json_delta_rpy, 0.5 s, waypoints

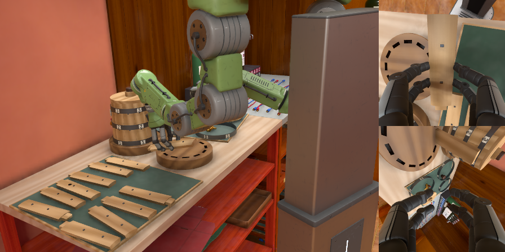R 508 -61 253, 80 -23 -56, 60 43 68, 30, tips 18 -24 146, 18 23 146, -18 23 146, -18 -24 147. L 500 100 114, -13 -28 -95, -51 84 -18, 39, tips 18 27 146, 18 -28 146, -18 -29 146, -18 28 146. Base. Camera -606 755 643, 78 -53 -34, -57 -82 -5

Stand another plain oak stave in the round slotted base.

{"right": {"position": {"x": -94.6, "y": 47.8, "z": -64.9}, "rotation": {"roll": 4.3, "pitch": -17.2, "yaw": 3.8}, "grip": 0.25, "thumb": {"thumb_x": 0.0, "thumb_y": -0.2, "thumb_z": -0.6}, "index": {"index_x": 0.0, "index_y": 0.1, "index_z": 0.1}, "middle": {"middle_x": 0.0, "middle_y": 0.4, "middle_z": -0.7}, "ring": {"ring_x": 0.0, "ring_y": 0.1, "ring_z": 0.1}}, "left": {"position": {"x": 15.0, "y": -10.8, "z": 11.3}, "rotation": {"roll": -3.3, "pitch": 1.7, "yaw": 1.7}, "grip": 0.19, "thumb": {"thumb_x": 0.0, "thumb_y": -25.6, "thumb_z": -9.4}, "index": {"index_x": 0.0, "index_y": 37.1, "index_z": -15.6}, "middle": {"middle_x": 0.0, "middle_y": 36.6, "middle_z": -15.8}, "ring": {"ring_x": 0.0, "ring_y": -35.6, "ring_z": -15.3}}, "base": {"forward": -0.2, "left": -0.3, "turn_left": 0.0}}
